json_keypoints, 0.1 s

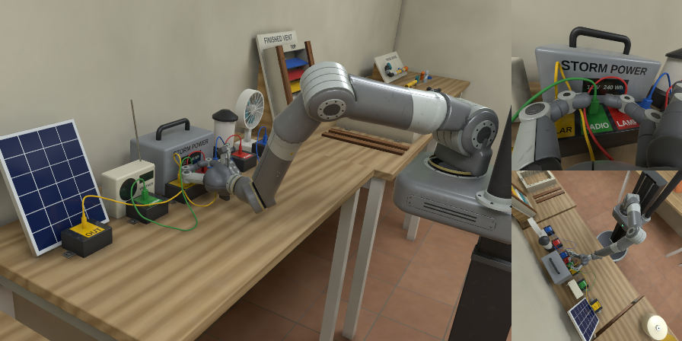R 765 133 84, 97 -22 -2, -22 -97 9, 19, tips 0 -21 157, 30 125 157, 0 21 160, -30 124 157. Base. Camera -93 1257 646, 46 -81 -37, -85 -52 9
{"arm": {"points": [648.5, 159.8, 86.8, 769.7, 151.9, 82.2, 761.2, 114.3, 85.7], "thumb": [0.0, -21.4, 156.9], "index": [30.3, 124.7, 156.8], "middle": [0.0, 20.7, 160.0], "ring": [-30.3, 124.5, 157.1]}, "base": [0.0, 0.0, 0.000]}

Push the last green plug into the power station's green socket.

{"arm": {"points": [652.9, 161.5, 89.6, 773.1, 148.6, 84.8, 765.9, 118.1, 86.7], "thumb": [0.0, -16.9, 155.9], "index": [30.3, 121.2, 159.8], "middle": [0.0, 13.1, 156.5], "ring": [-30.3, 121.0, 160.1]}, "base": [0.1, 0.0, 0.000]}
